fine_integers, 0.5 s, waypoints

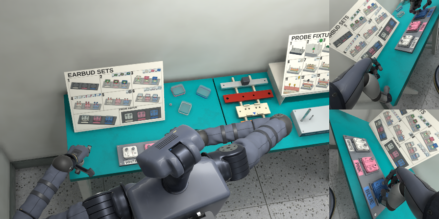R 357 -182 35, 0 0 -100, 91 40 0, 7, tips 17 31 106, 18 62 107, 6 44 74, -10 40 66, -21 39 59. L 399 215 78, 0 0 -100, -74 67 0, 32, tips 16 -14 108, 16 -79 109, 6 -43 74, -10 -40 66, -21 -39 60. Base. Camera -299 273 1659, 44 -26 -86, -39 -92 7
35708,-18187,3538,17125,26314,10,683,1722,3110,10621,1798,6210,10666,643,4376,7418,-995,3992,6572,-2110,3924,5930,39946,21523,7755,12678,-28735,59,3206,1579,-1439,10812,1551,-7949,10889,643,-4341,7424,-1011,-4029,6596,-2141,-3907,5962,0,0,0

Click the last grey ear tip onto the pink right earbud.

37253,-21424,4407,18208,25869,-623,702,1722,3087,10632,1770,6201,10805,639,4398,7433,-1002,3982,6573,-2161,3955,5852,39980,21519,7745,12675,-28729,57,3165,1573,-1419,10816,1566,-7912,10855,641,-4342,7435,-1015,-4034,6607,-2119,-3926,5917,-1,-2,1
